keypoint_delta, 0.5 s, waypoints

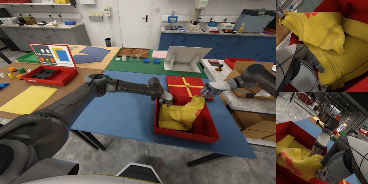R 428 469 401, -29 96 5, -94 -29 18, 0, tips 17 40 135, 18 57 136, 7 49 67, -11 46 60. L 212 600 434, 2 99 10, -98 0 19, 18, tips 15 -26 134, 17 -75 135, 6 -47 81, -11 -44 71. Base. Head 9 46. Camera 626, 0 72 69, 100 0 0

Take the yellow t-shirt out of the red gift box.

R500500500t504532485i506467484m500499501r500499501 L500506500496500500505500499t500501501i499499500m500500500r500500500 B500500500 E500500
